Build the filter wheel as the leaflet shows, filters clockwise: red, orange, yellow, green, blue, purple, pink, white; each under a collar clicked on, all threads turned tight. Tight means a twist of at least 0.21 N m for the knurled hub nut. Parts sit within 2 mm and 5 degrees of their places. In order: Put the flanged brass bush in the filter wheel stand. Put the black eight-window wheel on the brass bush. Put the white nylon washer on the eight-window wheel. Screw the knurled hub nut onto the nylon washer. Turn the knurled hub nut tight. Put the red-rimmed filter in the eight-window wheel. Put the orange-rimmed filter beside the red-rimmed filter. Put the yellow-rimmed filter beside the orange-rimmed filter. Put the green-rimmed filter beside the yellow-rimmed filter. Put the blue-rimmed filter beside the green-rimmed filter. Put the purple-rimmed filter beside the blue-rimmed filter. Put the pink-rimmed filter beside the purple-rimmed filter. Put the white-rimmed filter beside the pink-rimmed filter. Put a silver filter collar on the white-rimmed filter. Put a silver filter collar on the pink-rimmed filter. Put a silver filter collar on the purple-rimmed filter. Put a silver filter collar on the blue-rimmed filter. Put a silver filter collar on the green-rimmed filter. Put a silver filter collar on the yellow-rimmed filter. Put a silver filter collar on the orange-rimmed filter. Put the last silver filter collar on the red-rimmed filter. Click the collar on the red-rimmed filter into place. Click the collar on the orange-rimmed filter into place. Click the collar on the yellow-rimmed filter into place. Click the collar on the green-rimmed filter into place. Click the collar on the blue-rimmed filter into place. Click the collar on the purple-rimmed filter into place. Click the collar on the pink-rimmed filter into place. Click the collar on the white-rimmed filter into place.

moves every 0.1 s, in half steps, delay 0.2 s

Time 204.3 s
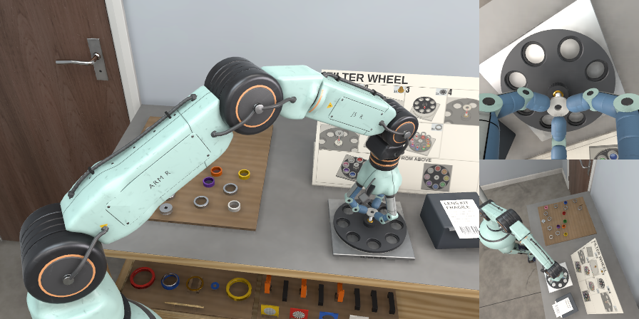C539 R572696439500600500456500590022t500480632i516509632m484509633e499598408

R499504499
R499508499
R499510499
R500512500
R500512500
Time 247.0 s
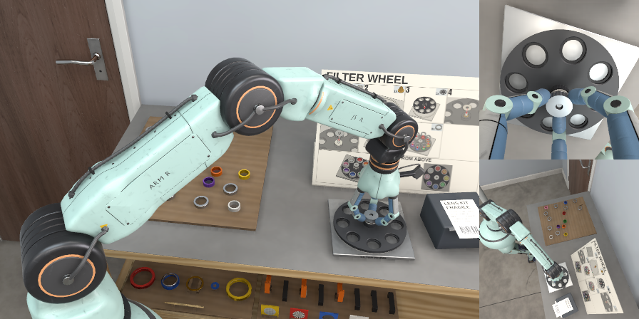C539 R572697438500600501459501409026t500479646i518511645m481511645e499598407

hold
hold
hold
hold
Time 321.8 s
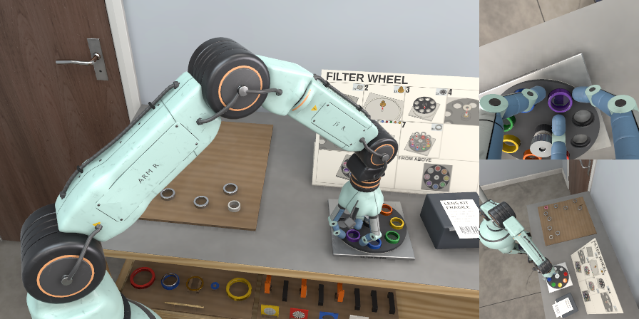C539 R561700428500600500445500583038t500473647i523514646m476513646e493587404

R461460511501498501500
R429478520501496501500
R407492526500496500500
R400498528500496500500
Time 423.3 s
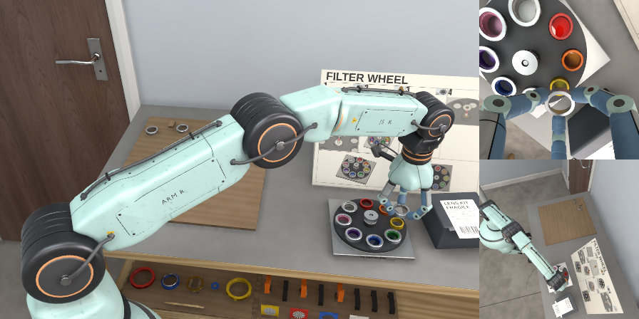C539 R587691437500600500598500521033t500477646i522512646m478512646e508613405

R500532500
R500520500
R500510500
hold
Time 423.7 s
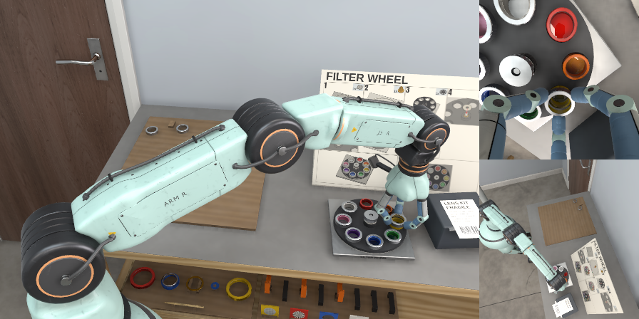C539 R587699437500600500598500522033t500477646i522512646m478512646e509616406

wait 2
Rt500505498i494496498m507496497
Rt500501500i499500500m501500500
Rt500498500i502501500m498501500
Rt500496500i503502500m496502500
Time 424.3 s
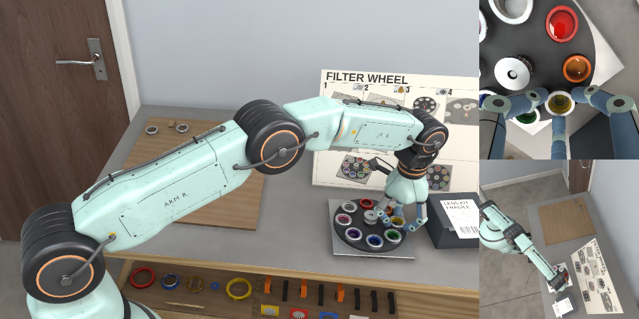C539 R587701437500600500598500522033t500476646i522512646m478512646e509617406

Rt500496500i503502500
hold
Rt500497500
Rm499501500
R500490500
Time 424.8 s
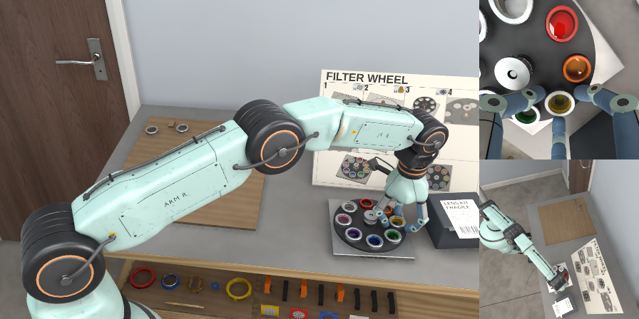C539 R587701437500600500598500522042t500472647i526515646m474514646e509617406

R500474500
R494462505
R484456512
R461464525500498500500
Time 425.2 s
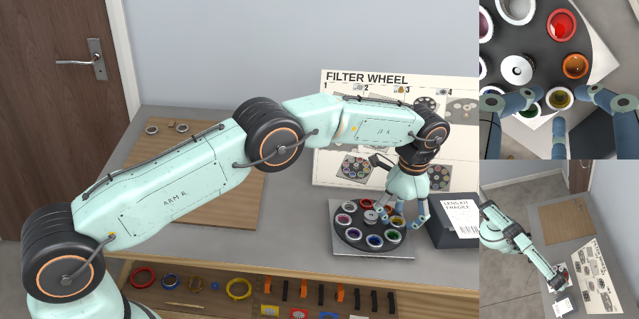C539 R587697437500600500598500521044t500470646i526515646m474515646e508615405

R432480544500494500500
R413492559499492501500
R410498562499490501500
R410500562501490501500
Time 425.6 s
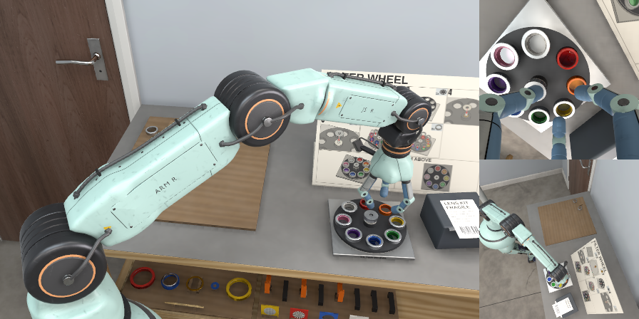C539 R576691445501600500597499524044t500470646i526515646m474515646e502604409

R409500560501492501500
R409500560500492500500
R411500560499492501500
R410498562500492503500
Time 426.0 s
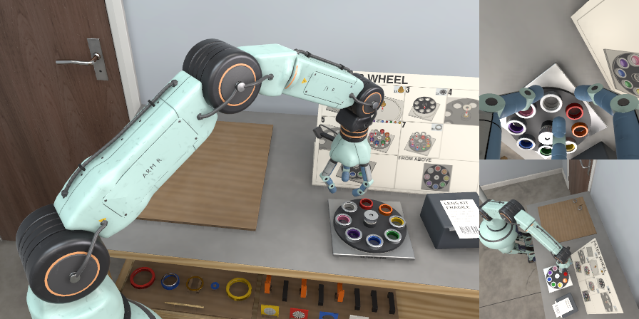C539 R556691459501600500595499531044t500470646i526515646m474515646e490593416

R411498560501490501500
R410500559500490500500
R410500562500492500500
R410500562500492500500
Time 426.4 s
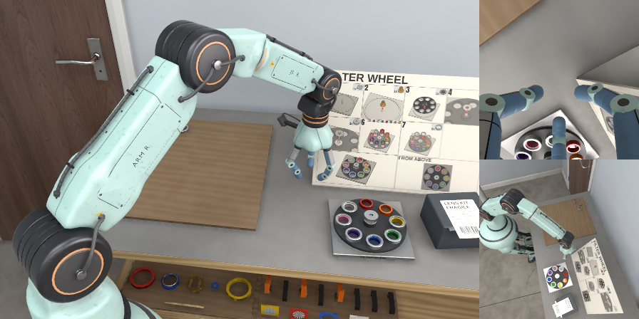C539 R537691473500600500593500537044t500470646i526515646m474515646e480587422

R410500562501492501500
R410500562500492503500
R410500562500490503500
R410500562500490500500
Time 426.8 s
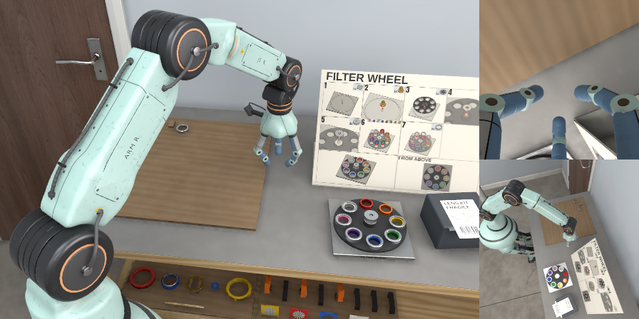C539 R517691486500600500590500543044t500470646i526515646m474515646e470585427

R410500562500492500500
R410500562501492501500
R413500562501492501500
R413500565500490500500
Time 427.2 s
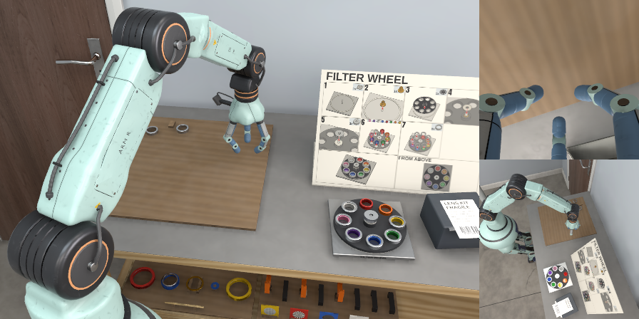C539 R497691500500600500587500549044t500470646i526515646m474515646e461586434

R413502565500490500500
R414500566501492501500
R415500568501492501500
R417502569500492500500
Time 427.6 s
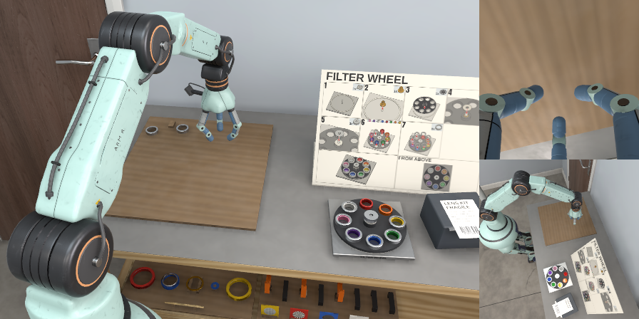C539 R478691515500600500584500555044t500470646i526515646m474515646e452590440

R420504572500492500500
R425506569501490501500
R434510561501490501500
R447512549501492501500
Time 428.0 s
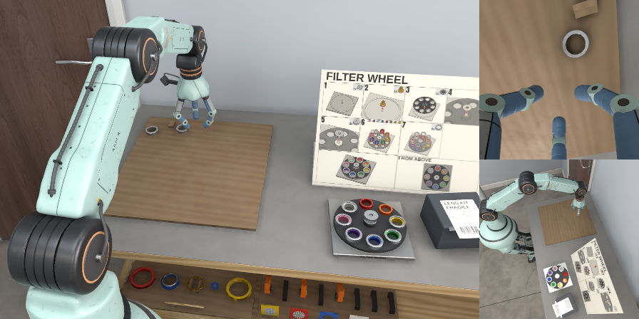C539 R460691530500600499580500560044t500470646i526515646m474515646e444599449

R465510533501492501500
R481506518503494500500
R493502507501496499500
hold
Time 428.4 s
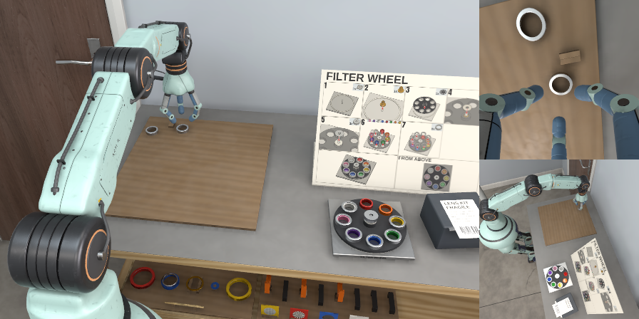C539 R450693540500600500576500565044t500470646i526515646m474515646e439612455

hold
hold
R499530501
R497558500
R497556500
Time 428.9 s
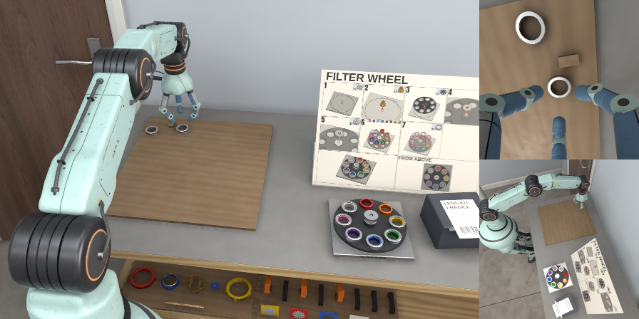C539 R450693540500600500575500566044t500470646i526515646m474515646e439613456

R500532500
R500516500
hold
R500502500
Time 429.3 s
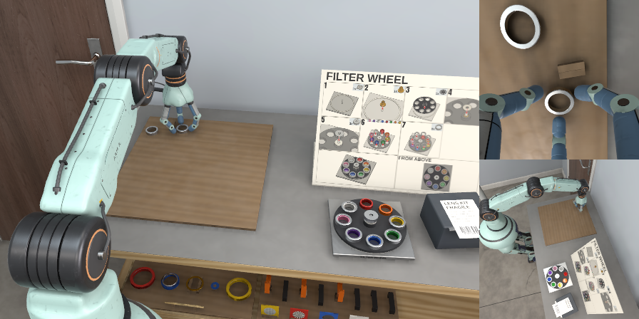C539 R449703540500600500575500566044t500470646i526515646m474515646e439618457

Ri501501500
Rt500504500i497498500m504498500
hold
Rt500505500
Rt500505500i497498500m504498500
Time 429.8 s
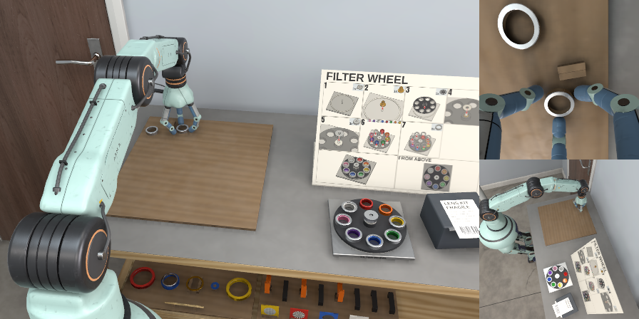C539 R449704540500600500575500566043t500470646i525515646m474515646e439618457

Ri497498500m504498500
Rt500499500i499500500m499500500
Rt500504498i496498498m504497498
Rt500508497i490495496m510494496
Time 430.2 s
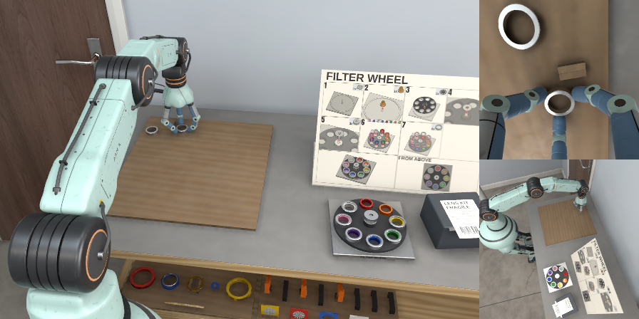C539 R449704540500600500575500566035t500475647i523513646m478513647e439618457

Rt500512496i487493494m514492494
Rt500510496
Ri488493495
hold
